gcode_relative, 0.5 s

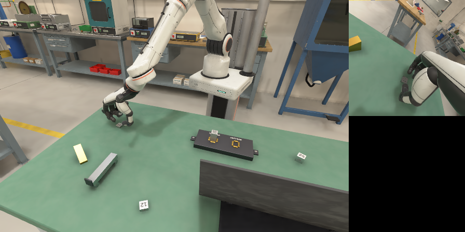R 669 -167 14, 0 0 -100, 17 -99 0, 23, tips 24 36 155, 24 98 157, 9 62 105, -14 57 93, -30 55 84. Base. Camera 1060 419 494, -68 -49 -55, -59 81 1

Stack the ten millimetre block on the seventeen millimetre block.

G91 G1 X0.3 Y0.4 Z-11.0 A0.0 B0.0 C0.0 S22.5
